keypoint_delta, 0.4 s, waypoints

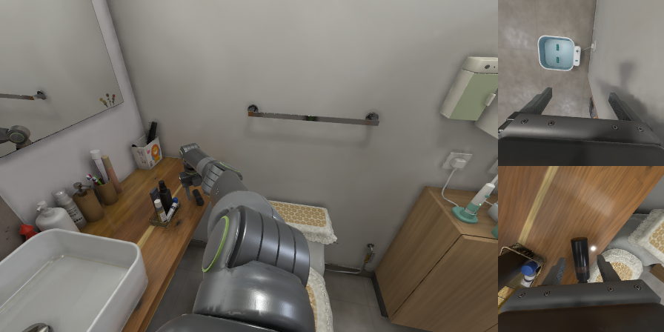R -222 623 706, 0 100 0, 89 0 45, 61. L -623 522 -404, 0 100 0, 19 0 98, 110. Camera 656, 0 56 83, 100 0 0

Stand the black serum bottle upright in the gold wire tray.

R500513500 L499513500
